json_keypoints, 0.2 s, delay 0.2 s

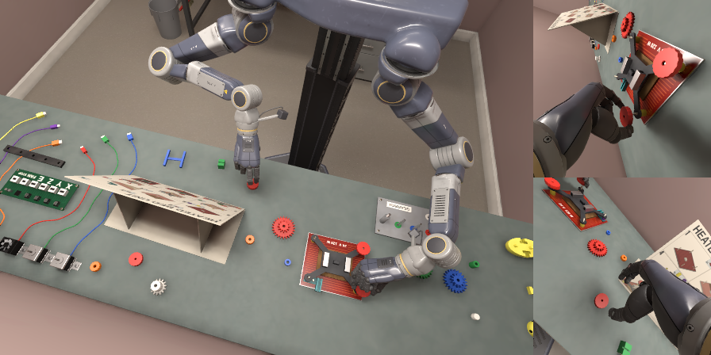R 341 -51 113, 0 0 -100, 85 53 0, 62, tips 15 9 125, 24 85 126, 6 85 125, -10 41 66, -21 39 59. L 483 402 64, 53 12 -84, -22 97 0, 24, tips 15 -19 124, 15 -71 125, 7 -45 63, -10 -43 56, -22 -42 51. Base. Camera 726 193 921, -42 -21 -88, -50 86 3
{"right": {"points": [340.3, -51.1, 233.1, 305.9, -72.8, 113.0, 375.3, -29.5, 113.2], "thumb": [15.1, 8.7, 124.7], "index": [23.9, 85.5, 125.9], "middle": [6.0, 85.5, 125.4], "ring": [-9.8, 40.5, 66.2], "little": [-21.2, 39.3, 59.4]}, "left": {"points": [418.7, 387.3, 164.9, 477.7, 423.7, 64.5, 487.6, 380.8, 64.4], "thumb": [15.3, -19.0, 124.2], "index": [15.4, -71.3, 125.2], "middle": [6.7, -44.7, 63.1], "ring": [-10.4, -43.2, 56.1], "little": [-21.8, -41.6, 51.0]}, "base": [0.0, 0.0, 0.000]}

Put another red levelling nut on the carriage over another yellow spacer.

{"right": {"points": [339.8, -51.3, 233.2, 305.3, -73.0, 113.1, 375.0, -29.5, 113.4], "thumb": [15.2, 8.3, 124.7], "index": [23.9, 85.7, 125.9], "middle": [6.0, 84.9, 125.5], "ring": [-9.8, 40.4, 65.9], "little": [-20.6, 38.6, 58.7]}, "left": {"points": [418.1, 385.7, 161.1, 478.8, 414.7, 60.7, 485.4, 386.4, 60.7], "thumb": [16.0, -25.4, 123.2], "index": [16.2, -64.7, 123.9], "middle": [6.7, -44.7, 63.0], "ring": [-10.6, -43.5, 56.0], "little": [-21.4, -41.5, 51.4]}, "base": [0.0, 0.1, 0.000]}
